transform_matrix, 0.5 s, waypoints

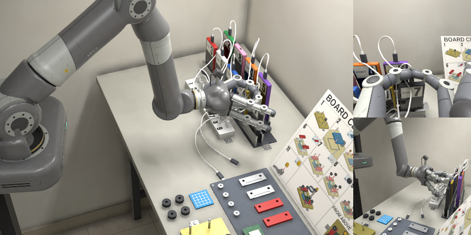R 725 245 188, 98 17 -5, 17 -99 -4, 0, tips 0 -12 158, 30 125 157, 0 7 161, -30 127 155. Base. Camera 361 -1024 1251, 7 74 -67, 100 -9 1
matrix: 0.058 0.165 0.985 0.725 -0.032 -0.985 0.167 0.245 0.998 -0.041 -0.052 0.188; gripper: 0.000; thumb: 0.000 -0.012 0.158; index: 0.030 0.125 0.157; middle: 0.000 0.007 0.161; ring: -0.030 0.127 0.155
base: 0.000 0.000 0.000

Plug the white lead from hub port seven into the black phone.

matrix: 0.074 0.161 0.984 0.717 -0.026 -0.986 0.164 0.242 0.997 -0.038 -0.069 0.189; gripper: 0.018; thumb: 0.000 -0.021 0.157; index: 0.030 0.124 0.157; middle: 0.000 0.019 0.160; ring: -0.030 0.125 0.157
